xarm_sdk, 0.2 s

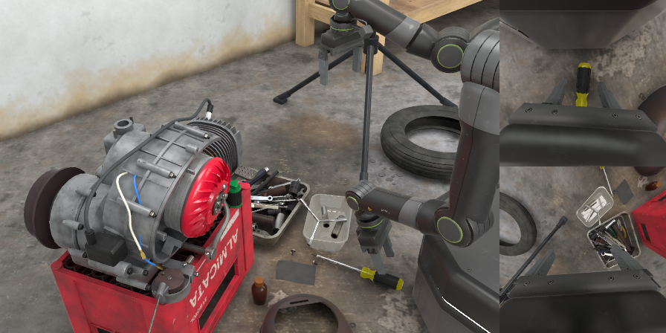R 594 77 481, 0 0 -100, 0 100 0, 110. L 286 183 80, -35 -16 -92, -41 91 0, 60. Camera -333 1043 1117, 67 -47 -58, -60 -80 -4
right.set_servo_cartesian([593.6, 77.3, 481.1, -179.9, -0.1, -180.0])
right.set_gripper_position(850)
left.set_servo_cartesian([286.3, 183.4, 79.8, -179.8, -22.4, -156.1])
left.set_gripper_position(465)

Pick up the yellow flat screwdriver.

right.set_servo_cartesian([593.9, 77.3, 480.7, -179.9, -0.1, -180.0])
left.set_servo_cartesian([285.7, 185.6, 50.1, -179.8, -22.3, -156.1])
left.set_gripper_position(442)
